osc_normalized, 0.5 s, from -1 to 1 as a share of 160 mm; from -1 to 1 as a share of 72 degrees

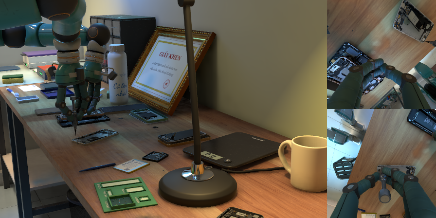R 477 -68 76, 1 0 -100, 87 49 0, 4, tips 0 -11 145, 12 10 146, -12 11 146. L 552 70 52, -28 -13 -95, -70 -65 30, 0, tips 0 5 145, 12 -3 147, -12 -5 146. Base. Camera 172 -1256 391, 43 87 -25, 90 -45 -2

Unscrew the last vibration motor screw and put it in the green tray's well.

[0.002, 0.018, 0.001, -0.001, 0.001, -0.781, 1.00, 0.000, 0.000, 0.000, 0.000, 0.000, 0.000, 0.000, 0.000, 0.000, 0.000, 0.000, 0.000, 0.000, 0.000, 0.000, 1.00, 0.000, 0.000, 0.000, 0.000, 0.000, 0.000, 0.000, 0.000, 0.000, 0.000, 0.000, 0.000]
